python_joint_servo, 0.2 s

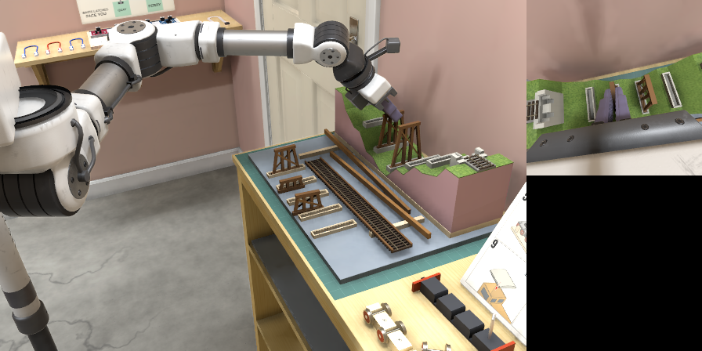R joints -65 100 93 92 102 52 -35, 902 174 123, 64 0 -77, 1 -100 1, 7. Torso joints 617. Camera 343 -673 589, 26 82 -52, 94 -34 -7
arm.servo_j([-1.133, 1.742, 1.615, 1.613, 1.778, 0.915, -0.619])
arm.gripper.move(0.007)
torso.move(0.617)

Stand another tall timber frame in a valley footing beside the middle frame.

arm.gripper.move(0.013)
